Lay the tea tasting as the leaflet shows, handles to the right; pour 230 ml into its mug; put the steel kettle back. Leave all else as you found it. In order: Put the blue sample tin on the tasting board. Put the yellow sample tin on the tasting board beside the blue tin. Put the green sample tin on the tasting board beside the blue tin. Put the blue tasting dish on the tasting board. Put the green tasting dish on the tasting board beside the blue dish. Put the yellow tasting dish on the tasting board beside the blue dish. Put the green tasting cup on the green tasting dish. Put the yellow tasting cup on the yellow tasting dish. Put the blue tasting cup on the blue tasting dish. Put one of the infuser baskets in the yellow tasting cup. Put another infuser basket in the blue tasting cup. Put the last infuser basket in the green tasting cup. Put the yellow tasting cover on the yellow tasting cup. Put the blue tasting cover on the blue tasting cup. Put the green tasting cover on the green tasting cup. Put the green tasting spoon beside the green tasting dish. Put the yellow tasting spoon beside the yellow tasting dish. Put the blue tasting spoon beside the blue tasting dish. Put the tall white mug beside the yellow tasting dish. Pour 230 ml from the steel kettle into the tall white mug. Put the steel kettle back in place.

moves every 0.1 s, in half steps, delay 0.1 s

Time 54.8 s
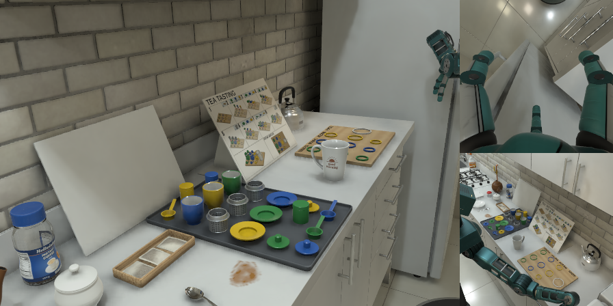C519 R726597688500600500405500532148t500416653i573542653m427542653e702557630

hold
E510505
E535517
E569533
E599548
E614555
E608552
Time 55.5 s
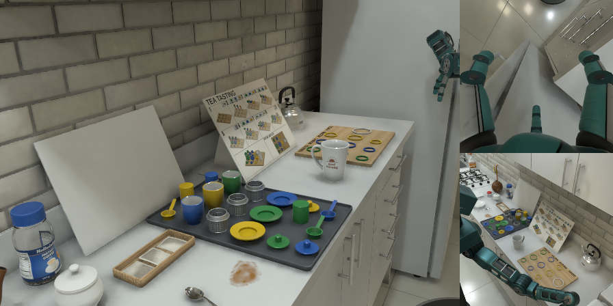C519 R726597688500600500405500532148t500416653i573542653m427542653e702557630

E583540
hold
hold
hold
hold
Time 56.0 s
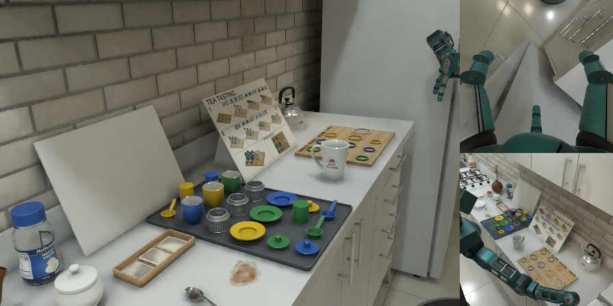C519 R726597688500600500405500532148t500416653i573542653m427542653e702557630

hold
hold
hold
R482498499502490498500t500505500i496498500m504498500
R459498497502478498500t500510500i491495500m509495500
R428498492501464496500t500511500i490494500m510494500
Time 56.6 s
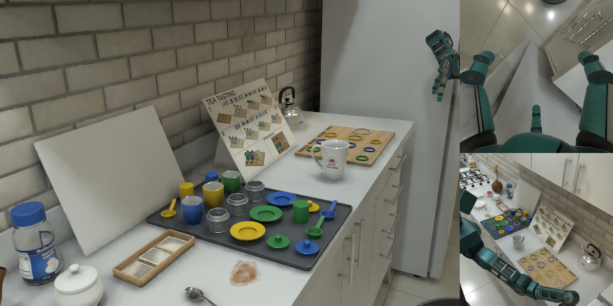C519 R724597688501600501404500527146t500419653i570541653m430541653e701558630

R407498487501452496500t500509500i491495500m509495500
R392496486501444496500t500507500i491495500m509495500
R388496486499442496500t500505500i491495500m509495500
R388496486499442494500t500505500i491495500m509495500
R390496486501442494500t500506500i491495500m509495500
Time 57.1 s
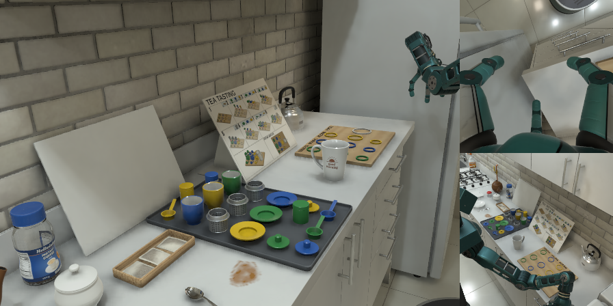C519 R699596685504600502402504483113t500433653i555532653m445532653e687570624

R390496486501442496500t500508500i491495500m510495500
R390496488501442496500t500508500i490494500m510494500
R390496488501440496500t500508500i490494500m510494500
R390496486501440496500t500508500i490494500m510494500
R390496486501442496500t500508500i490494500m510494500
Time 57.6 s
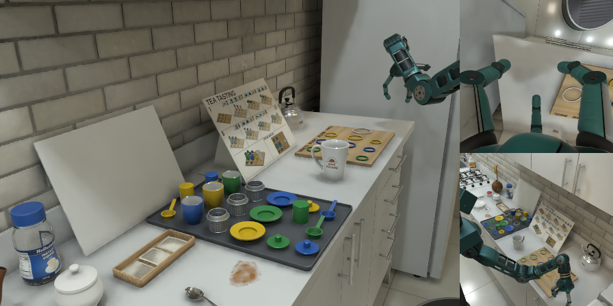C519 R674595683507600506421509440087t500443653i543525653m458524653e672577617

R388496486501442494500t500508500i491495500m505497500
R388496486503442493500t500511500i495497500m505497500
R388496486503442493500t500512500i497498500m504498500
R388496486501442494500t500505499i498499499m502499499
R386494487501442494500t500508498i488493496m513493496
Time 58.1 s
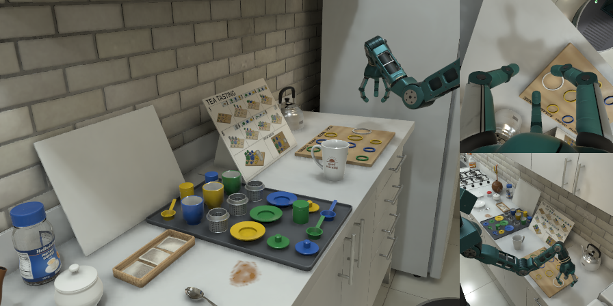C519 R642594680509599512467514407059t500460653i531518653m468518653e659578611

R386496487503442493500t500503500i499500500m501499500
R388496486503442495500t500505499i495497499m505497499
R390496488503444493500t500501501i505503502m495503502
R397494489503450493500i504502501
R417496490501460496500m496502501
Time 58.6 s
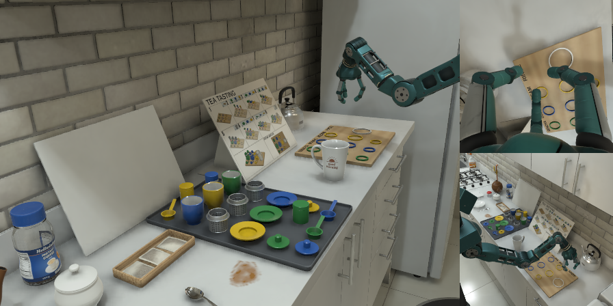C519 R614593677509598517518516403049t500465652i527516652m472516652e648574606

R442498494502472498500
R471500497500484500500
R490498500
hold
hold
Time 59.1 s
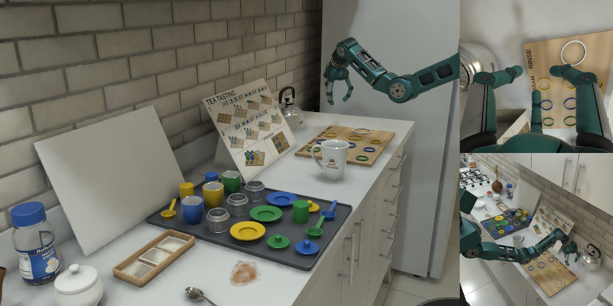C519 R603592676507598519535516408054t500465653i530517653m470518653e643570605

hold
B500500504
B500500511
B500500521
R500500498 B500500529
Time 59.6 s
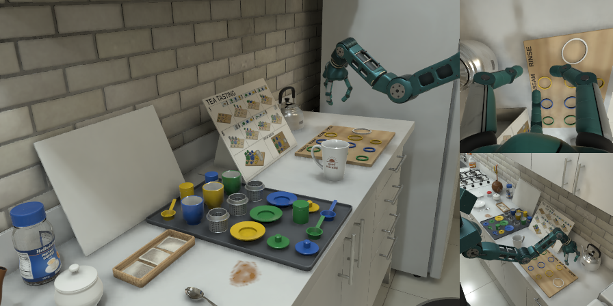C519 R601592674506598519537516408054t500465653i530517653m470518653e643571605

R497500496 B500500537
B500500545
B500500552
B500500559
R500500498 B500500565
